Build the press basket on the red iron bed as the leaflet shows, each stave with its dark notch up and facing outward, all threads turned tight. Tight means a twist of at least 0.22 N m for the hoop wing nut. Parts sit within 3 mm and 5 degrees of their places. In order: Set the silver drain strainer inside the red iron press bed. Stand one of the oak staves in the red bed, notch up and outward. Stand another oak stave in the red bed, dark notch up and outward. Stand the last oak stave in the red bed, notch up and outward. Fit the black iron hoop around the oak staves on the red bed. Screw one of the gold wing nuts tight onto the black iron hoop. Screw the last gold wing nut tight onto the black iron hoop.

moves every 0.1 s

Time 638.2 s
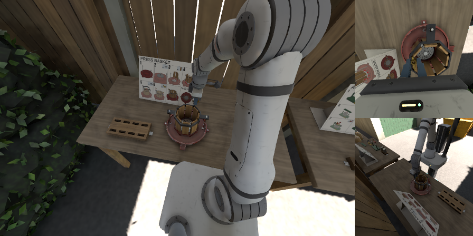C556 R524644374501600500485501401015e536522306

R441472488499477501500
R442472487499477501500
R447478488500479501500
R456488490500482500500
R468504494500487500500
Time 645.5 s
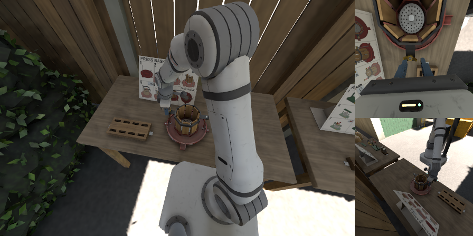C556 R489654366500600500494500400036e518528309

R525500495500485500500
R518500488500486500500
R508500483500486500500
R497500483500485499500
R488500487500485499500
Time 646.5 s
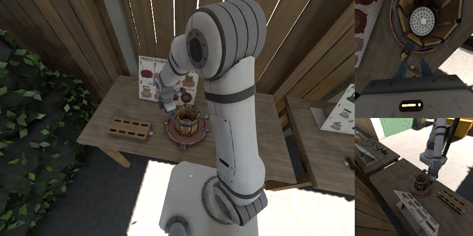C556 R488655362500600500548500412035e518526307

R512500519500485501500
R519500515500485501500
R523500511501486500500
R521500501501486499500
R516500491500485499500
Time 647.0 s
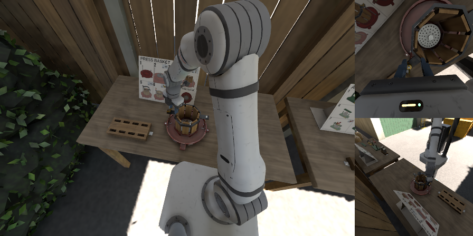C556 R497655367500600500570500429038e522527309

R508500485500485500500
R499500483500485500500
R490500484500485499500
R486500487500485499500
R483500497500485500500
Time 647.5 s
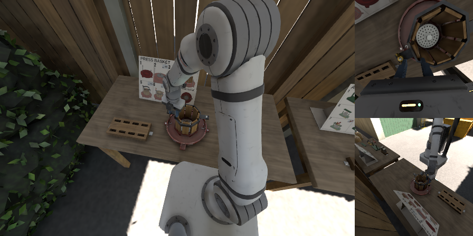C556 R496655360501600501587500452036e522525306

R484500509499485501500
R490500518499485501500
R498500522500485500500
R506500523501486500500
R511500523501486500500
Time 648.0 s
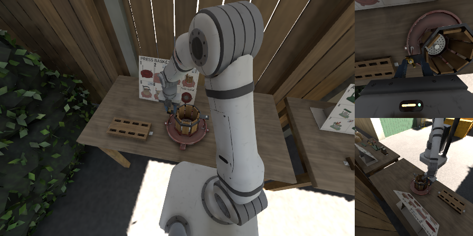C556 R493655369500600500597500478036e520528311

R516500514500485500500
R518500502500485500500
R515499492501486500500
R509500485501485500500
R501500482500485500500
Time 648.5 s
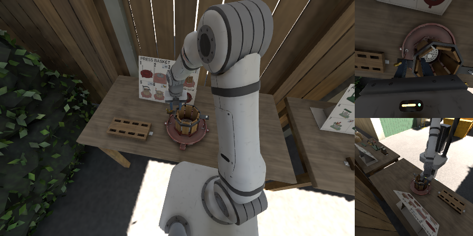C556 R500655369500600501600500505037e523527310

R496500481499485499500
R489500488500485499500
R482500497500485500500
R482500508499485500500
R485500517500485500500
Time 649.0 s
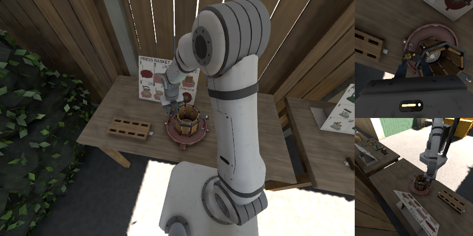C556 R494655366501600500594500533036e520527309

R490500522500485501500
R493500521500487501500
R496501503501492500500
R498502484
R498502484
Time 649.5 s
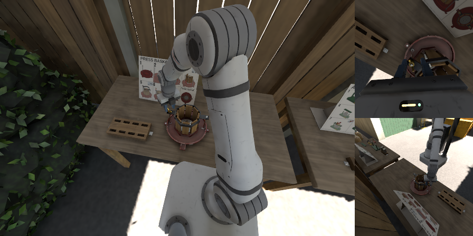C556 R491656369500600500586500551036e518529311

R499504494
hold
hold
hold
hold
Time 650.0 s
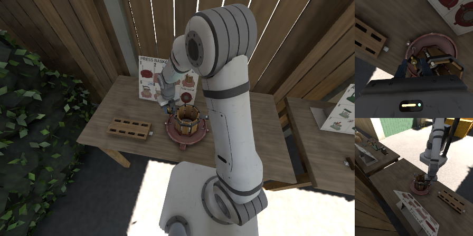C556 R490657368500600500586500550036e518529311

hold
hold
R500500500500500500471
R500500500
hold
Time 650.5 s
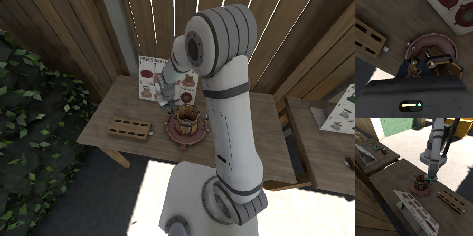C556 R490657368500600500586500550025e518529311

hold
hold
hold
R500500500500504500500
R500500500500512500500
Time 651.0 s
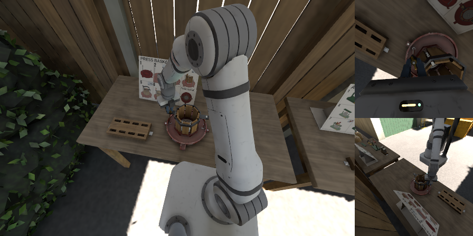C556 R490657368500600500589500546015e518529311

R500500500499525501500
R500500500499539501500
R500500500500547500500
R500500500500550500500
R500500500500551500500
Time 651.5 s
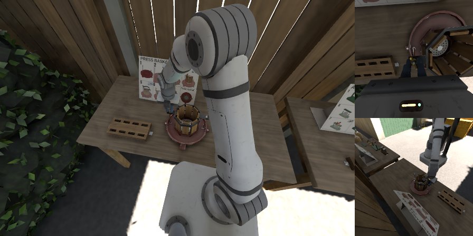C556 R490657368500600500595500470014e518529311

R500500500500551500500
R500500500500551500500
R500500500500551501500
R501500500499551501500
R501500500499551501500
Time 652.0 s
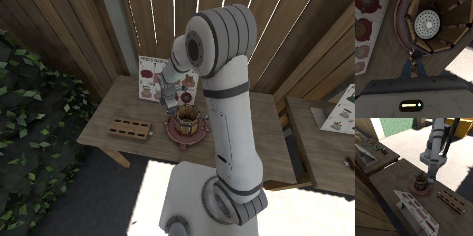C556 R490657368500600500531500405014e518529311

R501500500500551500500
R501500500500551499500
R500500500500544500500
R500500500500532500500
R500500500500519500500
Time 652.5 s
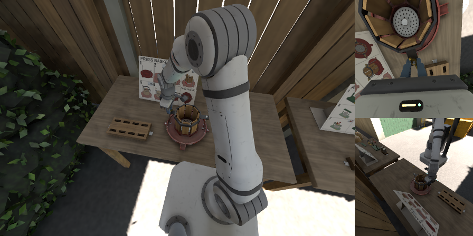C556 R490657368500600500458500409015e518529311

R500500500500509500500
hold
hold
R500500500500502500523
hold
hold
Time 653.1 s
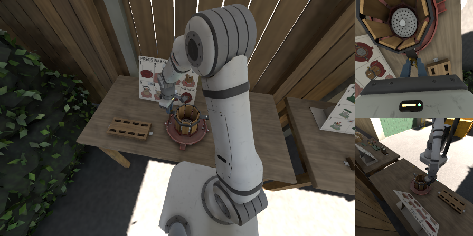C556 R490657368500600500455500411021e518529311

hold
hold
hold
R500498499
R501492499
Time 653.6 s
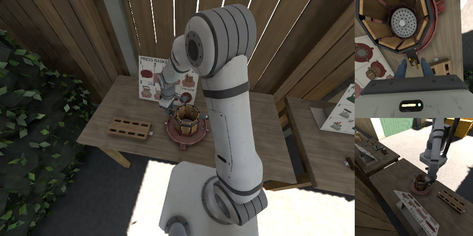C556 R490657368500600500454500411038e518529311

R503485499
R512478499500502500500
R523477498500505500500
R539485496500509500500
R551497494500512500500
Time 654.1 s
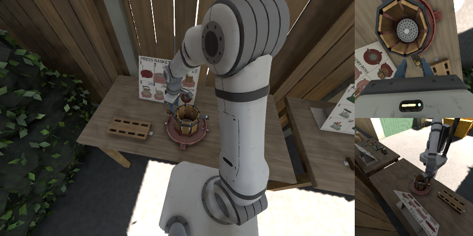C556 R500648367500600500447500415038e525523305

R554504494500513500500
R550506495500511500500
R537505496500508499500
R523503498500505499500
R510501499
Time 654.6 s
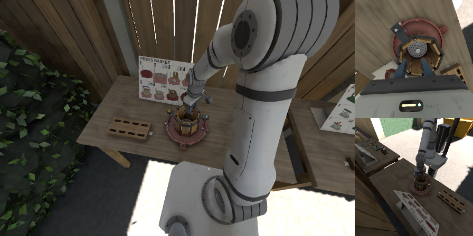C556 R522650364500600500433500426038e535521303

R503500499500501500500
hold
hold
hold
B495500500
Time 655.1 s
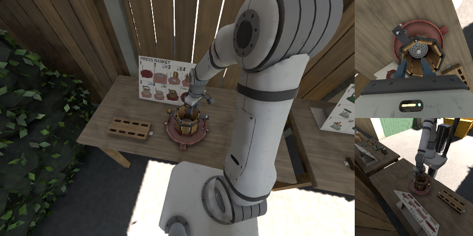C556 R523650364500600500432500426038e535521303

B485500500
B475500500
B467500500
B459500500
B453500500
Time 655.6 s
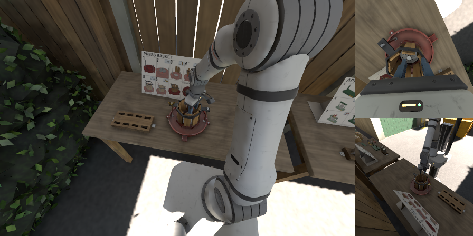C556 R523650363500600500432500426038e536521305

B449500500
B446500500
B446500500
B449500500
B453500500
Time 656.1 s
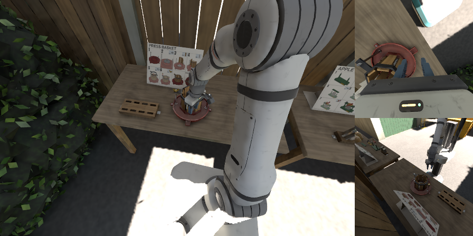C556 R523650364500600500432500426038e536521306

B459500500
B467500500
B476500500
B486500500
hold
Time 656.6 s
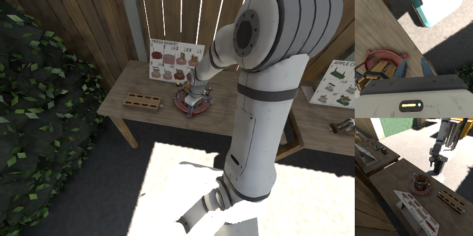C556 R523650364500600500432500426038e536521304

hold
hold
hold
R508502499500500500497
R518505499
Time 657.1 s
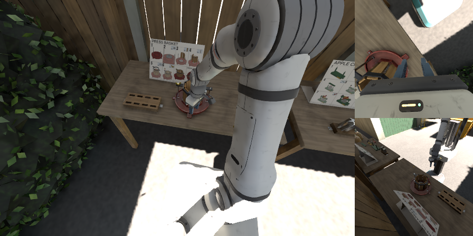C556 R526650363500600500432500426038e536521303

R534509498
R547512497
R558515496500499499500
R564517496
R566518496
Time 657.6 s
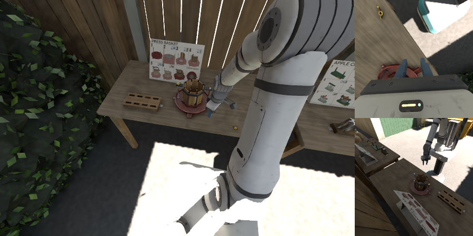C556 R554658361500600500433500426035e547523307

R566518496500499500500
R566518496
R565518496500499499500
R563520496
R557523496
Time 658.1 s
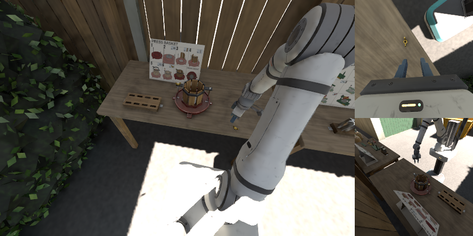C556 R588669359499600500434499425035e567529313

R542532497
R526538499
R512533500
R504522501
R500511500
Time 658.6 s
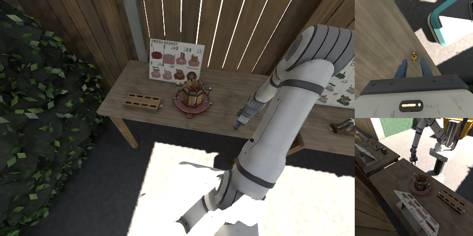C556 R598684358499600500434499425035e578541322

hold
R500500500
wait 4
R499504500
R498510501
R498518501500499499500
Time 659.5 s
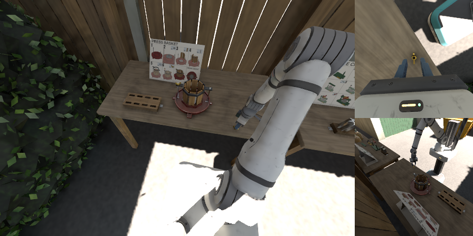C556 R597686358500600500434500425035e579543324

R499523501
R499519501
R500512500
R500506499
hold
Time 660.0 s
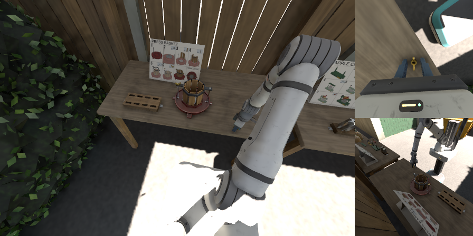C556 R597695358500600500435500424035e581549329

R500500500
R500500500
hold
hold
hold
R500500500500500500472
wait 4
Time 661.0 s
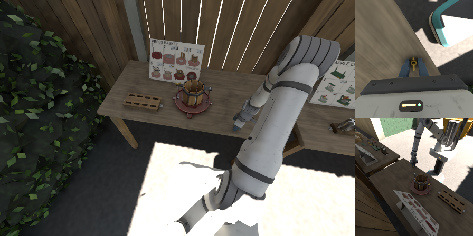C556 R597695358500600500435500424017e581549329

hold
hold
hold
R500496500
R500489500
R497476503
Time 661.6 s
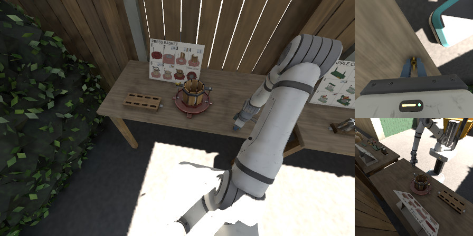C556 R597693358500600500435500424015e580547327

R493463508500498500500
R486455518500495500500
R477455529500492501500
R471458538500490501500
R469461542500489500500
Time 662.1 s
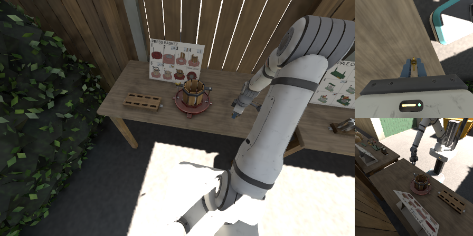C556 R590673368500600500442500419015e568535321

R469462542500489500500
R468462542500489501500
R468462542500489501500
R468462542500489500500
R468462542500489500500
